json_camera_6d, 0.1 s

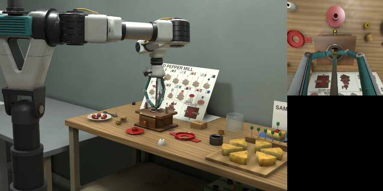R 62 48 1918, 0 97 22, -30 -21 93, 18, tips 0 -16 199, 13 7 199, -14 7 199. Base. Camera 566, 1 -98 -21
{"arm": {"position": [0.062, 0.048, 1.918], "rotation": [-0.953, 0.066, -0.296, -0.303, -0.212, 0.929], "gripper": 0.018, "thumb": [0.000, -0.016, 0.199], "index": [0.013, 0.007, 0.199], "middle": [-0.014, 0.007, 0.199]}, "base": [0.000, 0.000, 0.000]}

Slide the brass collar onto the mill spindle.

{"arm": {"position": [0.062, 0.056, 1.919], "rotation": [-0.953, 0.067, -0.295, -0.303, -0.214, 0.929], "gripper": 0.003, "thumb": [0.000, -0.004, 0.196], "index": [0.000, -0.002, 0.193], "middle": [-0.001, -0.002, 0.194]}, "base": [0.000, 0.000, 0.000]}
